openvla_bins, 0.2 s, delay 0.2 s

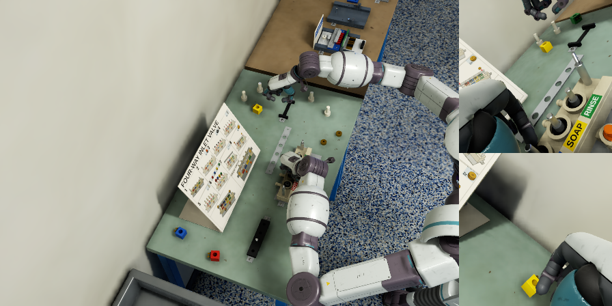R 215 -228 2173, 6 57 82, -96 -18 20, 13, tips 24 35 133, 26 81 136, 8 55 93. L 247 85 2030, 0 53 85, 60 68 -43, 3, tips 24 -41 133, 27 -72 135, 9 -56 79. Base. Camera 1772, -7 -57 -82

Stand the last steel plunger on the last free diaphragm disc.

116 104 151 129 139 145 28 128 128 128 128 128 128 128 128 128 124 123 110 128 126 126 21 128 129 127 127 126 128 128 128 132 128 128 128
